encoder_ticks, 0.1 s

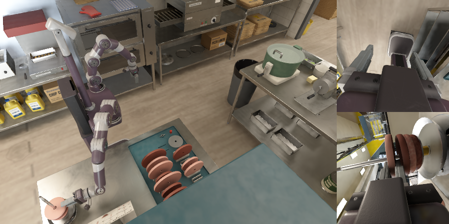R joints 121 73 24 49 71 -72 58, -412 -583 138, -99 10 -10, 10 -1 -100, 16. L joints 0 11 21 110 0 37 0, 395 186 230, 0 0 -100, 0 -100 0, 94. Torso joints 753. Base. Camera -65 -1229 1398, 33 58 -75, 87 -50 0
3426,2883,2318,2608,2861,1233,2710,16,2047,2175,2291,3302,2049,2472,2049,94,753,0,0,2048

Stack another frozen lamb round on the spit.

3424,2880,2319,2611,2868,1229,2709,26,2047,2176,2291,3302,2049,2472,2048,94,753,0,0,2048
